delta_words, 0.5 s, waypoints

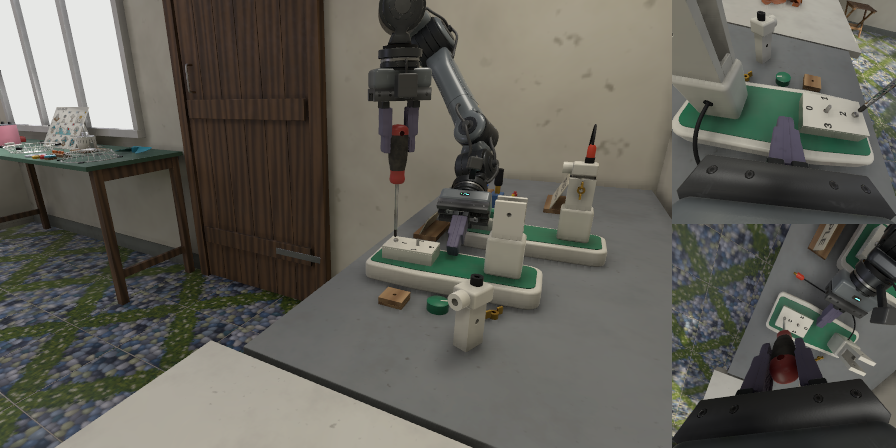R 105 90 686, 0 100 0, 99 0 15, 32. L 211 275 672, -39 56 -73, -88 1 47, 0. Base. Camera 1127, -1 32 95, 100 2 0

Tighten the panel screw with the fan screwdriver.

R down 1 ccw 13 close 9 L left 1 down 4 away 2 tipaway 1 B500500500
